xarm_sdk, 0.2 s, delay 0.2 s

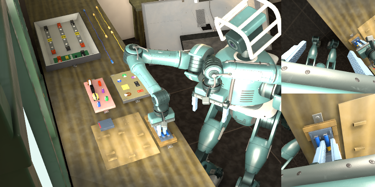R 383 -221 36, 0 0 -100, 82 -58 0, 14. L 416 19 302, 0 0 -100, 0 -100 0, 110. Base. Camera 1337 416 1241, -60 -47 -64, -57 82 -6
right.set_servo_cartesian([383.0, -221.0, 36.5, 180.0, -0.1, 54.6])
right.set_gripper_position(108)
left.set_servo_cartesian([415.9, 18.5, 301.6, 180.0, 0.1, 0.1])
left.set_gripper_position(850)
base.move(0.0, 0.0, 0.0)

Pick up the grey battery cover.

right.set_servo_cartesian([384.8, -227.5, 61.6, 180.0, 0.0, 56.3])
base.move(-0.1, 0.0, 0.0)
